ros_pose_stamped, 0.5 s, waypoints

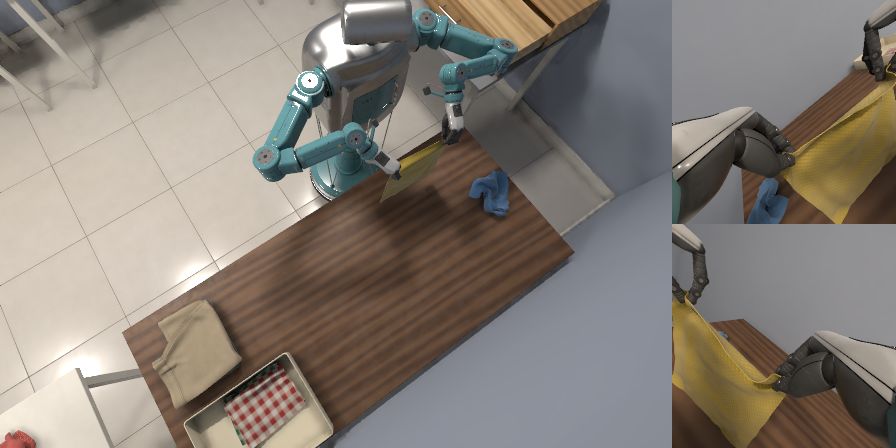R 447 -145 323, 17 28 -94, 95 21 23, 0, tips 14 43 124, 21 49 125, 6 49 127. L 445 80 327, 18 -25 -95, -95 19 -23, 0, tips 15 -43 123, 21 -53 125, 5 -50 123. Base. Camera 783 -613 1487, -24 16 -96, 55 83 0
right_pose: {position: {x: 0.4471, y: -0.1447, z: 0.3227}, orientation: {x: -0.606, y: -0.778, z: -0.165, w: 0.020}}
right_gripper: {position: 0.0000}
right_thumb: {thumb_x: 0.0138, thumb_y: 0.0425, thumb_z: 0.1244}
right_index: {index_x: 0.0214, index_y: 0.0492, index_z: 0.1253}
right_middle: {middle_x: 0.0055, middle_y: 0.0494, middle_z: 0.1265}
left_pose: {position: {x: 0.4449, y: 0.0802, z: 0.3269}, orientation: {x: 0.616, y: -0.772, z: 0.156, w: 0.007}}
left_gripper: {position: 0.0000}
left_thumb: {thumb_x: 0.0146, thumb_y: -0.0428, thumb_z: 0.1229}
left_index: {index_x: 0.0210, index_y: -0.0530, index_z: 0.1250}
left_middle: {middle_x: 0.0046, middle_y: -0.0501, middle_z: 0.1234}
base: {forward: 0.0000, left: 0.0000, turn_left: 0.000}

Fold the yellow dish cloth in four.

right_pose: {position: {x: 0.4441, y: -0.1508, z: 0.2588}, orientation: {x: -0.612, y: -0.775, z: -0.155, w: 0.027}}
right_thumb: {thumb_x: 0.0192, thumb_y: 0.0748, thumb_z: 0.1077}
right_index: {index_x: 0.0183, index_y: 0.0267, index_z: 0.1138}
right_middle: {middle_x: 0.0050, middle_y: 0.0370, middle_z: 0.1191}
left_pose: {position: {x: 0.4409, y: 0.0847, z: 0.2666}, orientation: {x: 0.619, y: -0.772, z: 0.144, w: 0.014}}
left_thumb: {thumb_x: 0.0191, thumb_y: -0.0696, thumb_z: 0.1097}
left_index: {index_x: 0.0193, index_y: -0.0336, index_z: 0.1156}
left_middle: {middle_x: 0.0049, middle_y: -0.0434, middle_z: 0.1203}
base: {forward: 0.0000, left: -0.0002, turn_left: 0.000}
